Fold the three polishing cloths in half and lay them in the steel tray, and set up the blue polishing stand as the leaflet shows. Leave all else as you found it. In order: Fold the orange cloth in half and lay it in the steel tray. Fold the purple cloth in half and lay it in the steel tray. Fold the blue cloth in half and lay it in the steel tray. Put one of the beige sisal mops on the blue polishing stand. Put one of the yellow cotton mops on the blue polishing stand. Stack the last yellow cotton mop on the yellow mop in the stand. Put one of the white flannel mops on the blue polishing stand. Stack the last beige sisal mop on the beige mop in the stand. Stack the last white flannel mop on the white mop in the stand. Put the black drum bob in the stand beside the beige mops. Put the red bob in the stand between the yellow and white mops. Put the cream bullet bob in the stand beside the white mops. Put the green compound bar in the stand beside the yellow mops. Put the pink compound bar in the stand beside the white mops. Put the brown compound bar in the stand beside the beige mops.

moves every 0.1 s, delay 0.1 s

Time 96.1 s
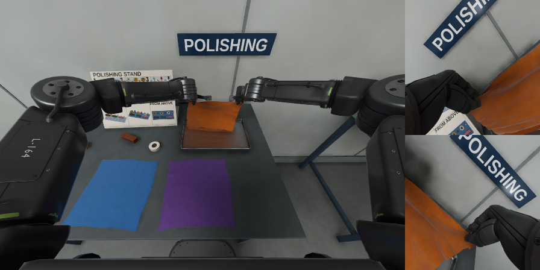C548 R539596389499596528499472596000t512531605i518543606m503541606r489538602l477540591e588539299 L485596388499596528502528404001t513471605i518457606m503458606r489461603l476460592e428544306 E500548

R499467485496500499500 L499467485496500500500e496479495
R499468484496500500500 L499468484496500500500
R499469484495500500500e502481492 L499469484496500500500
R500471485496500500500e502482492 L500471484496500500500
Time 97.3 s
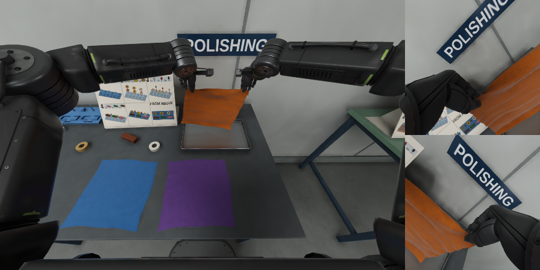C548 R539574378500598518499482598000t512531605i518543606m503541606r489538602l477540591e591526292 L486574377500599517502517401001t513471605i518457606m503458606r489461603l476460592e424531302 E500548

hold
hold
hold
hold
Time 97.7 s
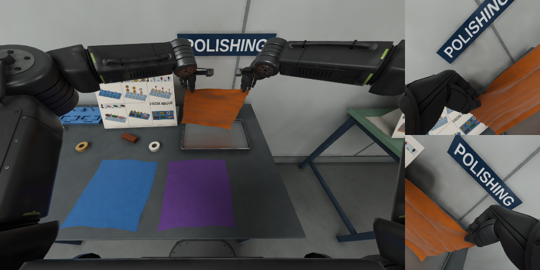C548 R539574378499599517499483599000t512531605i518543606m503541606r489538602l477540591e591526292 L486574377500599517502517401001t513471605i518457606m503458606r489461603l476460592e424531302 E500548

hold
hold
hold
hold
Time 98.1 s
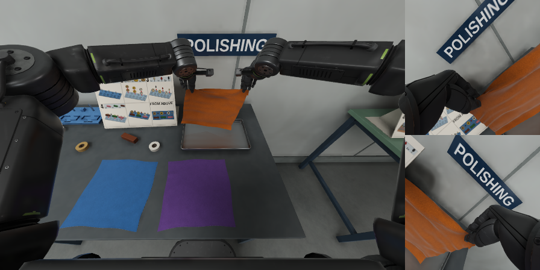C548 R539574378500599517499483599000t512531605i518543606m503541606r489538602l477540591e591526292 L486574377500599517502517401001t513471605i518457606m503458606r489461603l476460592e424531302 E500548

hold
hold
hold
hold
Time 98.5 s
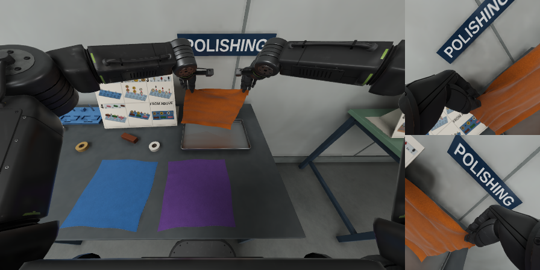C548 R539574378500599517499483599000t512531605i518543606m503541606r489538602l477540591e591526292 L486574377500599517502517401001t513471605i518457606m503458606r489461603l476460592e424531302 E500548

hold
hold
R500500494 L500503494
R500500488 L500507488
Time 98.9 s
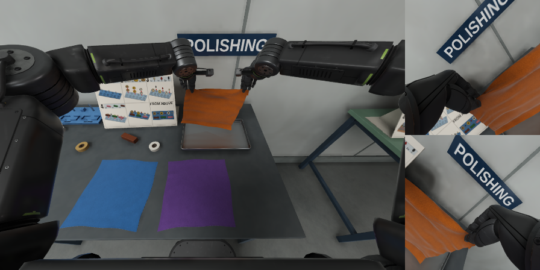C548 R539574378500599517499483599000t512531605i518543606m503541606r489538602l477540591e591526292 L486574377500599517502517401001t513471605i518457606m503458606r489461603l476460592e424531302 E500548

R499500481 L501513481
R499500477 L501516476
R499501474 L501519474
R499503473e510498490 L501520473
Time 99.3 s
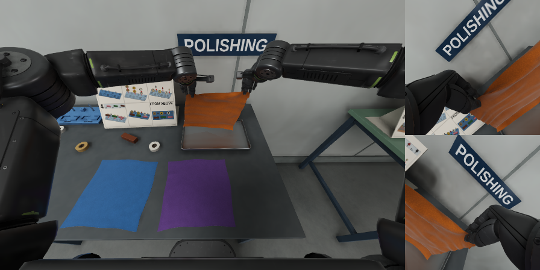C548 R539575373500598517499483598000t512531605i518543606m503541606r489538602l477540591e594526290 L486578372500598517502517402001t513471605i518457606m503458606r489461603l476460592e421532302 E500548

R499506473e510499490 L501521473
R499509474e509500491 L501521474e494504499
R500511476 L500519476
R500512478 L500517478
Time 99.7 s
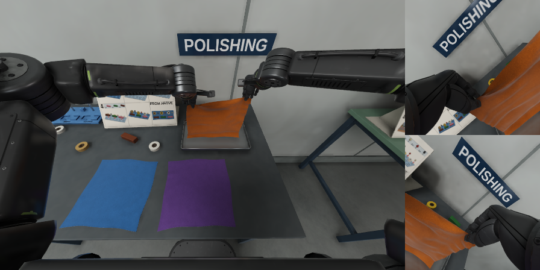C548 R539576365499598518499482598000t512531605i518543606m503541606r489538602l477540591e598525286 L487585363500598518502518402001t513471605i518457606m503458606r489461603l476460592e418534301 E500548

R500510482 L500514482e498502500
R499509486 L500511487e501498500
R499509493 L499510493e503496500
R499511499 L499511499e504498501
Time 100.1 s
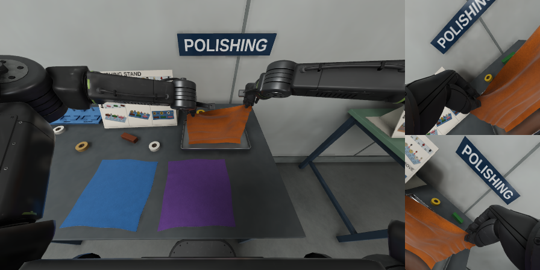C548 R539580358500598518499482598000t512531605i518543606m503541606r489538602l477540591e601526284 L487591357500598517502517402000t513471605i518457606m503458606r489461603l476460592e417534301 E500548

R500514506 L499514506e505503503
R500516511501500500500 L499516511501500500500e507508505
R499517514502500500500 L499517514502500500500
R499516516503500500500 L499516516503500500500
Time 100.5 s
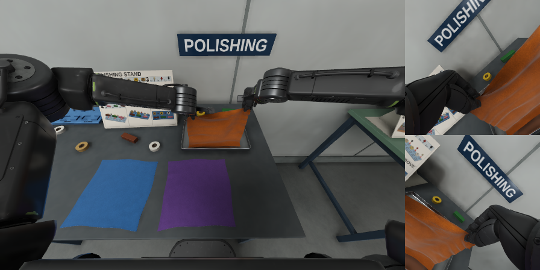C548 R539585360500598517499483598000t512531605i518543606m503541606r489538602l477540591e600528286 L487595359500598517502517402000t513471605i518457606m503458606r489461603l476460592e419534302 E500548

R499515517503500500500 L499515517503500500500e505518506
R500514517504500500500 L499515517503500500500
R500515517 L499515517504500500500
R499515517504500500500 L499515518
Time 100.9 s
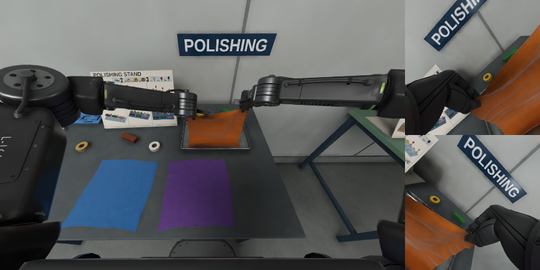C548 R539591366500598520499480598000t512531605i518543606m503541606r489538602l477540591e598532289 L487601365499598520502520402000t513471605i518457606m503458606r489461603l476460592e420540303 E500548

R499514518 L499515518504500500500
R499515517503500500500 L499515518
R500515517503500500500 L499515517503500500500
R500515517504500500500 L499515517503500500500
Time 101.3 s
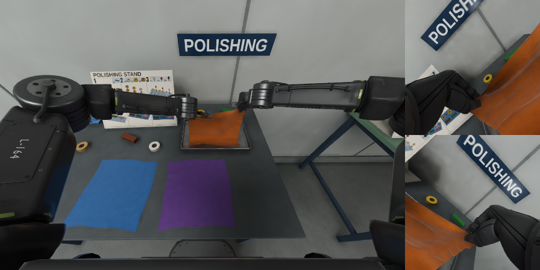C548 R539596372500597523499477597000t512531605i518543606m503541606r489538602l477540591e595536293 L486607372499597524502524403000t513471605i518457606m503458606r489461603l476460592e423545305 E500548

R500515517e490512510 L499515516504500500500
R499515517503500500500e489511510 L500515516
R499515517503500500500e488510510 L500516516503500500500
R499516516503500500500 L499516517503500500500
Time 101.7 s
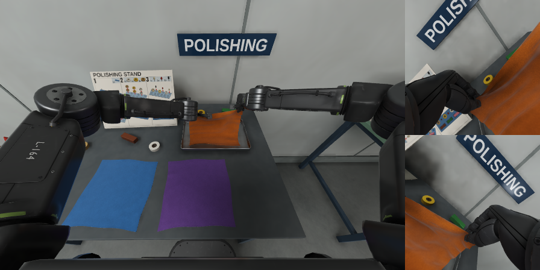C548 R539602379499596527499473596000t512531605i518543606m503541606r489538602l477540591e592540296 L486612378499596527502527404000t513471605i518457606m503458606r489461603l476460592e426549306 E500548

R500515516504500500500 L499516517503500500500
R500515516 L499515517503500500500
R500515517503500500500 L499515516503500500500
R499516517503500500500 L499515516504500499500e514513502
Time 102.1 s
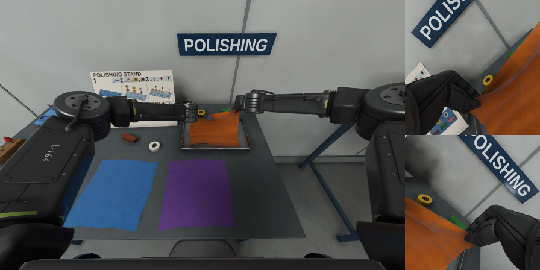C548 R539607385499595530499470595000t513531605i518543606m503541606r489538602l477540591e589544299 L486618384499596529502529404000t513471605i518457606m503458606r489461603l476460592e429554307 E500548

R499515515503500500500 L499514515e513513501
R499512513503500500500 L499513513503500500500e513514501
R500510510 L499510510e512512501
R500507507502500500500 L500507507502500500500
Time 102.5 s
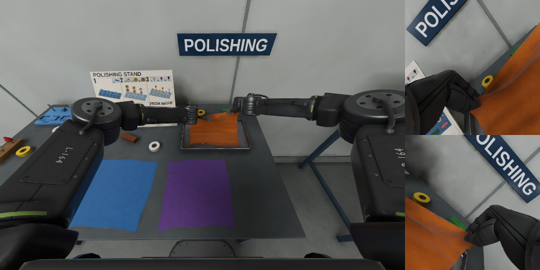C548 R538613391499595532499468595000t513531605i518543606m503541606r489538602l477540591e585549301 L486623390499595533502533405000t513471605i518457606m503458606r489461603l476460592e434559308 E500548

R500504504 L500504504
hold
hold
hold
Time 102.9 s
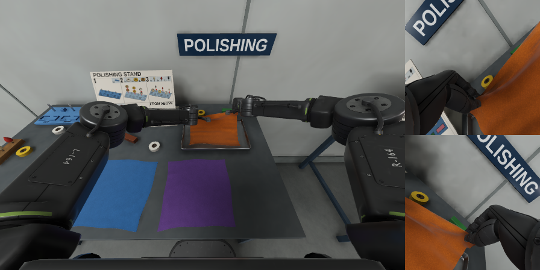C548 R538615393499594534499466594000t513531605i518543606m503541606r489538602l477540591e583551302 L486625393499594534502534406000t513471605i518457606m503458606r489461603l476460592e436561308 E500548

R499500495501500500500 L499500495501500500500
R499502491502500500500 L499501492502500500500
R500504486504500500500 L499503488503500500500
R500506483504500500500 L499504486504500500500
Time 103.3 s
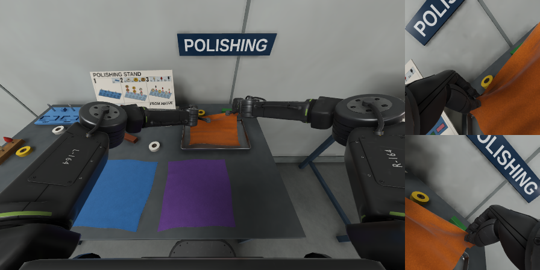C548 R538615393499594535498465594000t512531605i518543606m503541606r489538602l477540591e584552302 L486626392499594535502535406000t513471605i518457606m503458606r489461603l476460592e435561308 E500548

R500508482504500500500 L500505485504500500500
R500509481504500500500e509508495 L500505486504500500500
R499510482504500500500 L499505487504500500500
R499510482504500500500 L499505487504500500500
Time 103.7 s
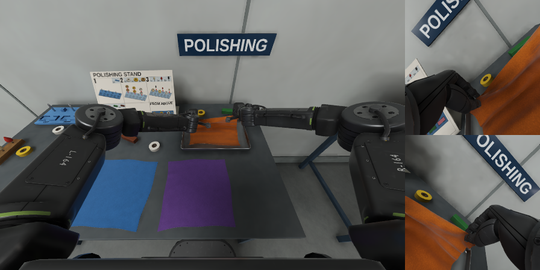C548 R538618387499592539499461592000t512531605i518543606m503541606r489538602l477540591e589555300 L486627388499592539502539408000t513471605i518457606m503458606r489461603l476460592e432563307 E500548

R499511483503500500500 L499505488503500500500
R500512483503500500500 L500505489503500500500
R500512483 L500505490
R500512483502500500500 L500505490502500500500e501503500
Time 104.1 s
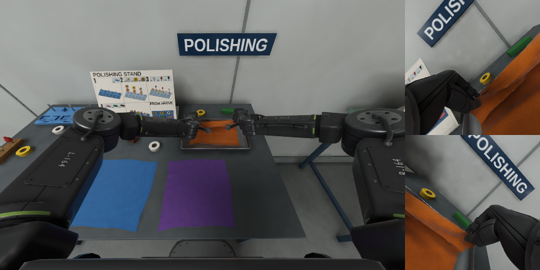C548 R539622382499590543499457590000t513531605i518543606m503541606r489538602l477540591e592558298 L486629384499590543502543410000t513471605i518457606m503458606r489461603l476460592e430564307 E500548

R500511483502500500500 L499504491503500500500
R500512483503500500500 L499504491
R499512484 L499505491502500500500
R499512484502500500500 L500505490502500500500
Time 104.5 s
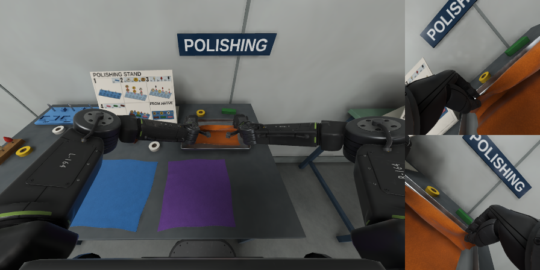C548 R539626376499589546499454589000t513531605i518543606m503541606r489538602l477540591e594562296 L486631381499589546502546411000t513471605i518457606m503458606r489461603l476460592e429566306 E500548

R499512484502500500500e503506497 L500506490502500500500
R500512483 L500506490502500500500
R500512483502500500500 L499506490502500500500
R499511484 L499506489
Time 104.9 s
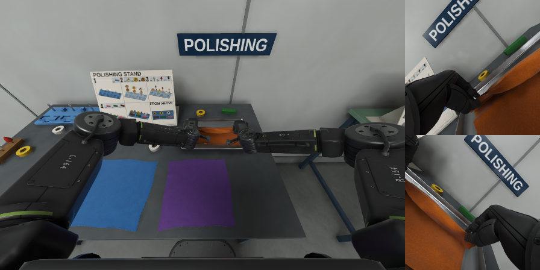C548 R539630371499588548499452588000t513531605i518543606m503541606r489538602l477540591e595564295 L486633378499588548502548412000t513471605i518457606m503458606r489461603l476460592e429567306 E500548

R499511485 L499505490502500500500
R499509487501500500500 L500505491
R500508489 L500504493
R500506491501500500500 L499503495
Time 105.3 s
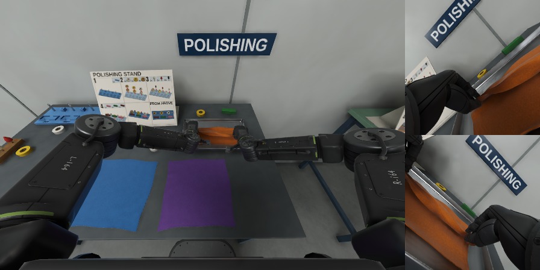C548 R539634366499587549499451587000t513531605i518543606m503541606r489538602l477540591e596567293 L486635375499587549502550413000t513471605i518457606m503458606r489461603l476460592e428569306 E500548

L499502497t501485496
hold
Lt501485495
Li498509496m500506497
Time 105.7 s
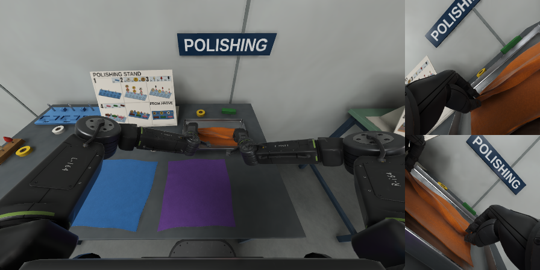C548 R539636364499587550499450587000t513531605i518543606m503541606r489538602l477540591e597569293 L486636374499587550502550413000t513470605i518457606m503457606r489461603l476460592e428570305 E500548

hold
Lt501485495
hold
Li500511496
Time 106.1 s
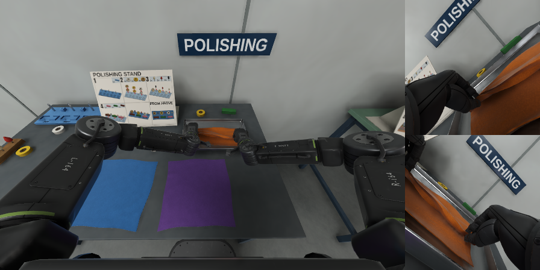C548 R539636364499587550499450587000t513531605i518543606m503541606r489538602l477540591e597569293 L486636374499587550502550413000t513469605i517456606m502458606r489461603l476460592e428570305 E500548

R499498498t501513496i500494498m501497498r500503500l499502501 L499498498t501489496i500508497m501503498r500498500l500497501
R499497497498500500500t501502498i500505500m500507499r500511501l498508502 L499497497498500500500t500499499i500498500m501494500r500491501l498489501
R500497496497500500500t500491499i500515500m500516500r499518501l498517501 L499496496497500500500t500509500i500487501m501488500r499480501l499481501
R500496496496500500500t500487499i499514499m500518499r499518500l500518500 L500496496496500500500t500513500i500485500m500485499r500484500l501482499e500492501
R499495495495500500500t499486500i500515499r501513500l501512499 L500496495495500500500i500485500m500489499r501490499e499490501
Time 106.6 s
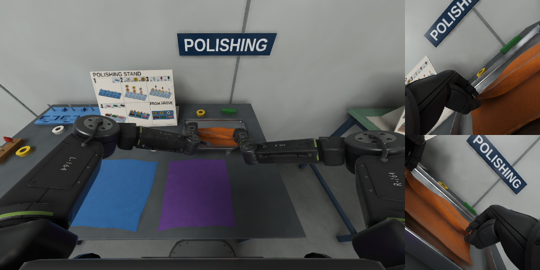C548 R539635363499588548499452588010t513528604i518550607m503551606r488551603l475551593e597568293 L486635373499588548502548412011t513473605i518449607m503450606r488448604l475447593e427569305 E500548

R499494495494499500500t500493500i500508499r501507499l501506499 L500495494494500500500i500493499m500492500r501494498l501494499
R499494494493499500500l501504499 L500494493493500500500m500496500
R499493493493500499500 L500493493493500500500l500498500
R500491494493500499500 L500491493492500500500
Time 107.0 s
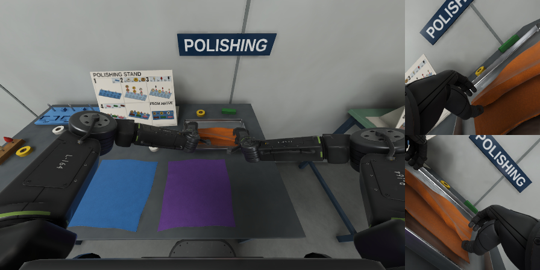C548 R539634362499591541498459591030t513518604i518560605m503560605r489560602l476561592e598566292 L486634371499591541502541409030t513482605i518439606m503440605r489440602l476438592e427566306 E500548

R500489495492500500500 L499488494492500500500
R500485496490500500500e501478502 L499484493490500500500
R500480495487500500500 L499481492487500499500
R500478495485500499500 L498478490485500499500
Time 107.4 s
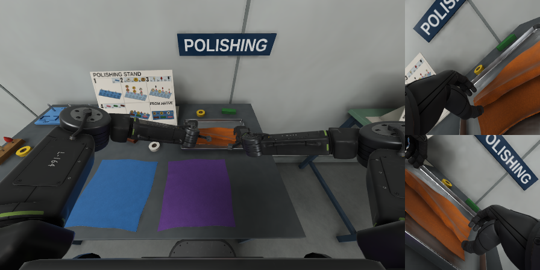C548 R539630360499595532498468595030t513518604i518561605m503560605r489561602l477562591e599561292 L486630369499595531502531405031t513483605i518439606m503439605r489439602l477437592e425562306 E500548

R501477494484500500500 L497478489484500500500e495475500
R503480494484500500500e499482500 L496480489484500500500e496476499
R505483493484500500500e498476500 L494483489484500500500
R506487494485500500500e499479499 L494486490486500500500
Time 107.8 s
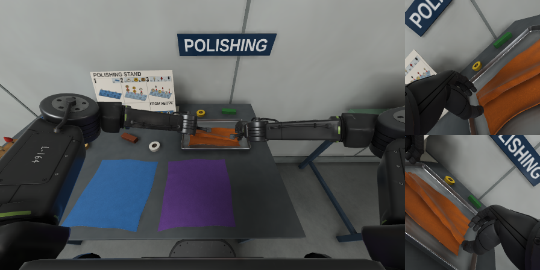C548 R540624358500599513498487599030t513518604i518561605m503560605r489561602l477562591e599552292 L486624365500599513502513401031t513483605i518439606m503439605r489439602l477437592e423554306 E500548

R504489495489500500500 L495489492489500500500
R502493497493500500500 L496493495493500500500
R501496498
hold
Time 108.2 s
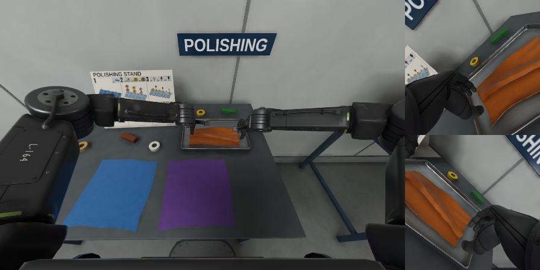C548 R541620356499600501498499600030t513518604i518561605m503560605r489561602l477562591e599546292 L484620362500600501502501400031t513483605i518439606m503439605r489439602l477437592e421550305 E500548

hold
hold
R499502502500501500500t500503500i500497500m500498500r500497500l500496500 L501502504500501500500t500496500i500505500m500503500r500503500l500504500
R498505506499502500500t500505500i500496500m500496500r500495500l500494500 L504506510t500494500i500506500m500505500r500504500l500505500
R497509511499504500500i500496500r500495500 L507510517499502500500i500506500m500505500r500504500l500505500
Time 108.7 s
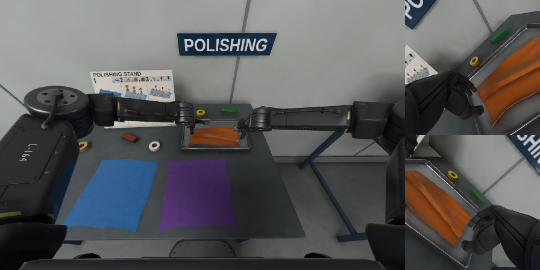C548 R542620356500600500498500600029t513518604i518560605m503560605r489560602l477562591e599545292 L484620363500600500502500400029t513482605i518440606m503440605r489440602l477438592e421550305 E500548

R497512515499505500500t500504500i500496500m500496500r500495500l500495500 L510512523t500495500i500505500m500505500r500504500l500505500
R497514517500506500500t500504500i500496500m500496500r500496500 L510513526500502500500t499500500i500502500m500501500r500505500
R497515517500506500500i500496500m500496500 L511514526500502500500t500495499i500504499m500501500
R496515516500506499500t500501500i500499500m501500500 L511515526500502500500t500498500i500501500m500502500r500501500e530516505
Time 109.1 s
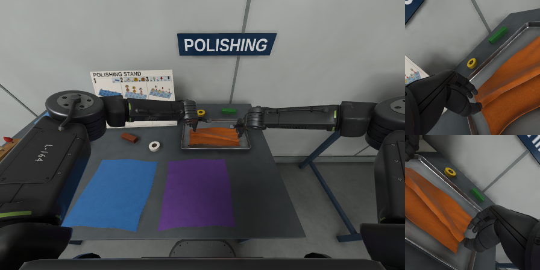C548 R541624361499600499504501600018t513524604i518555605m503555605r489554602l476555591e595548295 L487624370500600499500499400017t513476605i518447606m503445605r489445602l476444592e427554307 E500548

R496517515500506499500t500506498i500497499m500499500 L511516524500502499500t500497499i500502499m500501499r500501500e530517504
R497518512500505500500t499500500i500499500m500501500 L509518520t500494498i500503499m500502499e527518502
R498519509t500504499i500498500m500499500 L506519514t499500500i500499500m500501500
R498517504t501506498i500497499m500498499 L503518507t500501501
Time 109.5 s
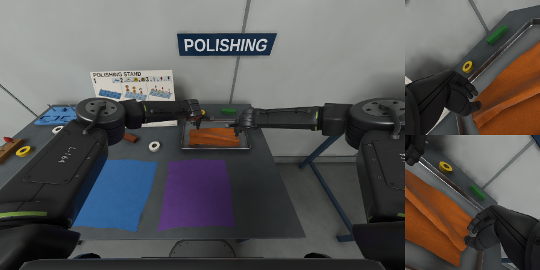C548 R540630367500600498511502599012t513528603i518552605m503553605r489553602l477554591e589552299 L491630379500600497498497400011t513472604i518450605m503447605r489447602l476445592e437559308 E500548

R499515501t501510497i500495498m500497499 L501515503
R499511499t500497501i500501500m500501500 L500511500
R499509499t500498501i500501501m500501501 L499509499
R499508499t500502500i500499500m500499500e493503504 L499508498
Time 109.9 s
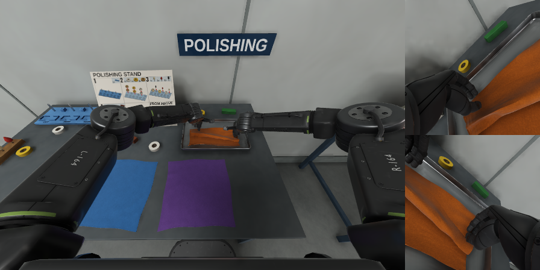C548 R539636368499600498512502599003t514534602i518548604m503552604r489553602l477554591e587556301 L492636381500600498497498400013t513473604i518448605m503447605r489448602l476445592e440564308 E500548

R499507499t500507498i500496499e494502503 L499507499
R500504499t499495502i500503501m500500501e495502503 L500505499
Rm500501501e497503502
Ri500504501
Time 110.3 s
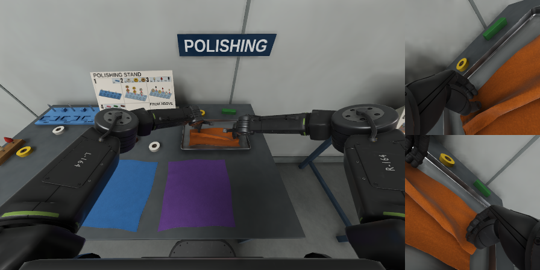C548 R539640368499600498512502599003t513534602i518548604m503551604r489553602l477554591e586557301 L492640381500600498497498400013t513473605i518448605m503447605r489448602l476445592e441566308 E500548

Rt500494501 L499500498
Rt500495501 Lt500501500
Rt500495501
Rt500495501m500502501
Rt500492501i500503500m500505501r500503500l500503500 Lt500505500i500497500m500497500r500497500l501498500
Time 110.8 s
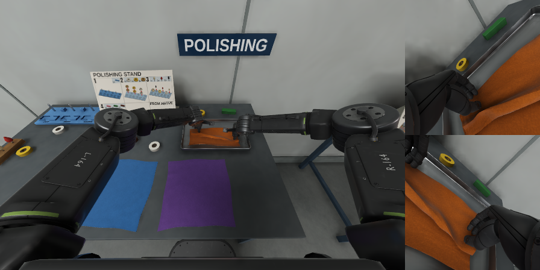C548 R539639368499600498512502599011t513528604i518552605m503551605r489553602l477554591e586556301 L492639381500600498497498400013t513473604i518448605m503447605r489448602l476445592e441566308 E500548

R500501497t499487500i500507500m500510500r500507500l500507500 L499500496t500512500i500492500m500492500r500491500l501492500
R500501496501500499500t499487500m500510500r500506500 L499500493501500500500t500514500i500491500m500491500r500491500l500491500
Rt500488500m500509500 Lt500513500m500494500
R499501496t500492500m500506501
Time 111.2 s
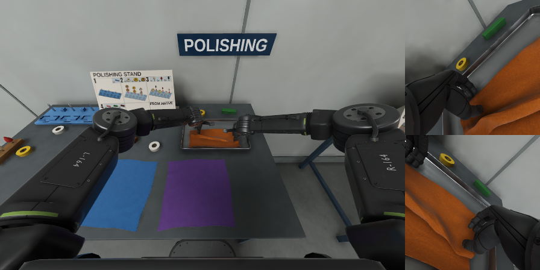C548 R539639368500600499512501599027t512519604i518558605m503559605r489559602l476560592e586556301 L492639380500600499497499400031t513483604i518440605m503440605r489440602l477437592e440566308 E500548

Rt500498500r500499500l500498500 L499500498t500505500
Rt501508499i500498499m500499500r500496500l500495500 Lt500502500
Rt501513498i500495499m500496499 Lt500500501
Rt501514498i500495499 Lt500499500
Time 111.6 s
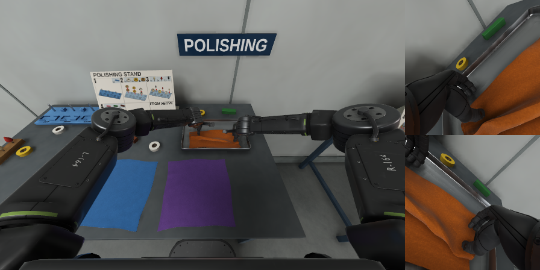C548 R539639367500600499512501599027t513520604i518557605m503562605r489557602l476558592e586557301 L491639380500600499497499400037t513488604i518438605m503438605r489438602l477436592e440565308 E500548

Rm500497500 Lt500498500
Ri500498500r500499500 Lt500497500
R500500499t500502500 L499500498t500503500i500494500m500494500r500494500l500495500
R500500498501500500500t500495501i500503500m500502500r500503500l500503501 L499500495501500500500t500509500i500489500m500489500r500489500l501491500
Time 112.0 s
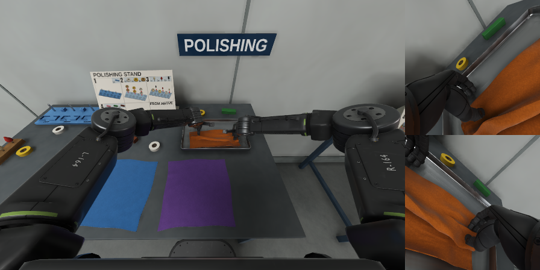C548 R539639367500600499512501599012t513531602i518553604m504558604r489555602l476556591e586557301 L491639380500600499497499400036t513487604i518438605m503438605r489438602l477436592e440565308 E500548

R500500497t500487502i500509501m500506501r500509500l500508500 L499500493t500511500
R500500496t500483502i500512501m500507501r500509500l500510500 Lt500510500r500494500
Rt500484502m500507501r500508500l501509500
Rt500487501m500505501 Ll500499500
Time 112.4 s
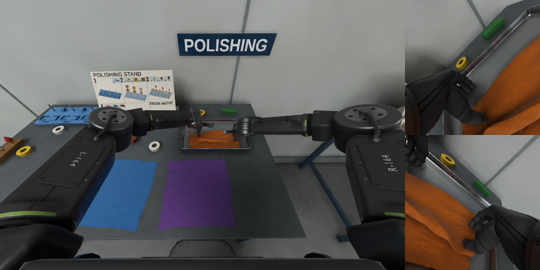C548 R539639367500600500512500599031t513519604i518563605m504563605r489563602l476565592e587557301 L491639378500600500498500400057t513497604i518428605m503428605r489428602l477427592e438565308 E500548

Rt500490500m500504500 L500500498
Rt500492500m500503500 Lt500500499l500499500
Lt500499500l500499500
Rm500502501 Lt500498500
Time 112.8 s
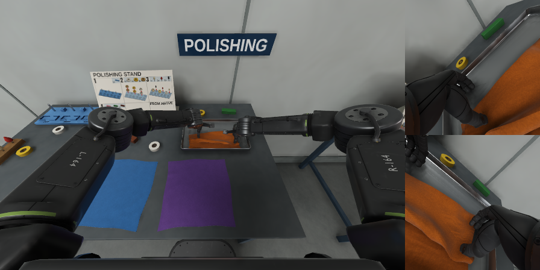C548 R539639367500600500512500599042t513511604i518565605m504566605r489566602l477568592e587557301 L491639378500600500497500400058t512498604i518427605m503428605r489427602l477426592e438565308 E500548

Lt500497500
Rt500501500i500499500m500501500r500497500l500498500 Lt501497500
Rt500508500i500496500m500499500r500495500l500494500 Lt501497500
Rt501513499i500494500m500497500 Lt501497500
R499501500t501513499m500497500 L500500500t500497501
R499501502t501508499i500496500m500496500r500497500l500497500 L500500503t500497501
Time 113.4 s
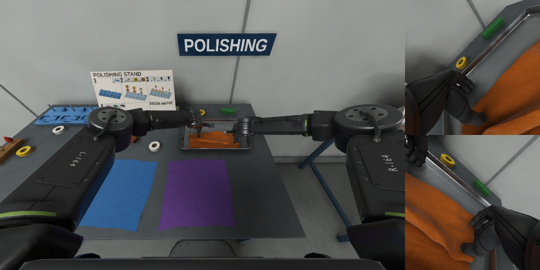C548 R539639367500600500512500599035t512516604i518562605m504566605r489562602l477563592e587557301 L491639378500600500497500400055t513495604i518427605m503428605r489427602l477425592e438565308 E500548

R499501505500499500500t500503500m500496500r500495500l500496500 L500500506
R500501507t500499501l500495500 L499500509
R500500509500499500500i500499500m500498500r500496500 L499500511501500500500
R500501510501499500500r500497500l500497500 L499500512
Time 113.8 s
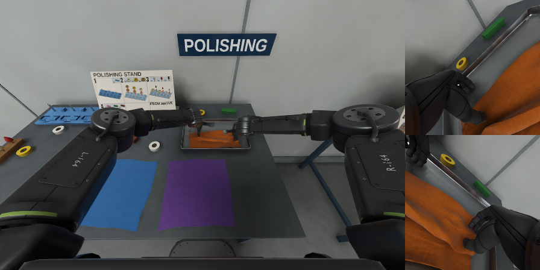C548 R539639368500600500511500599024t513522604i518558605m504561605r489557602l477559592e586557302 L492639380500600499497499400054t513494605i518427605m503428605r489427602l477425592e440566308 E500548

R500501510501499500500m500499500 L500500512
R499501510501498500500r500498500l500498500 L500500512
R499501510 L499500512501500500500
R499501510 L499500512
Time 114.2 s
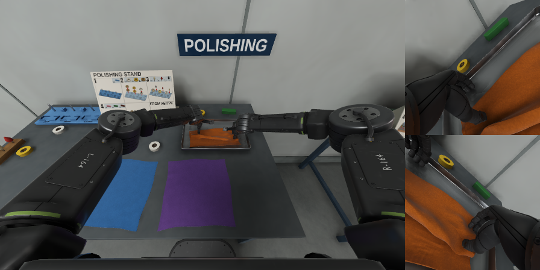C548 R539639372500600500510500600025t513521604i518558605m504559605r489554602l477556592e585558302 L491639384500600500497500400054t513494605i518427605m503428605r489427602l477425592e443567308 E500548

R500501510500499500500t499500500 L499500512
R500501510500499500500t499500500 L500500512
R500501510501498500500t500499500 L500500512t500498499
R500501509 L500500511
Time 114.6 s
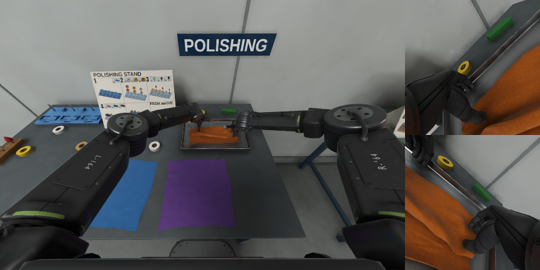C548 R539639376500600500508500600026t512520604i518558605m504559605r489553602l477555592e583558303 L491639389500600500497500400052t513494605i518427605m503430605r489427602l477425592e448570308 E500548

R500501508t501500500 L499501510501500500500t500499499m500494500
R500501506t500501500 L499501507t500501500m500493501
R499498504 L498498504t500502501m500491501
R499491502 L498491501m500490501r500498500e498500501
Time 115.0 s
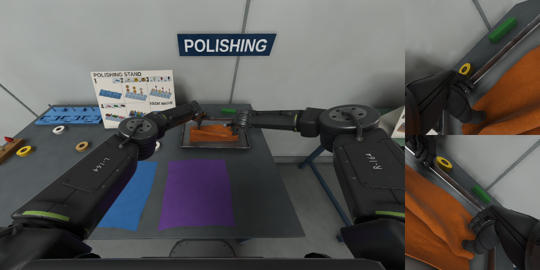C548 R539639379500600501507499600027t513519604i518558605m504559605r489553602l477555592e581559304 L492639393500600501497501400049t513492604i518427605m504433605r489428602l477425592e454572307 E500548

R499483498500499500500e503487499 L497482497m500490500e483494503
R500474493 L496474488m500491500e469485506
R501473487500498499500t500495500i500506500m500504500r501507500l500510500 L494471478500499500500m500495500
R501476484500497500500t500493500i500508500m500506500r500512500l500512500 L492475468m500503500
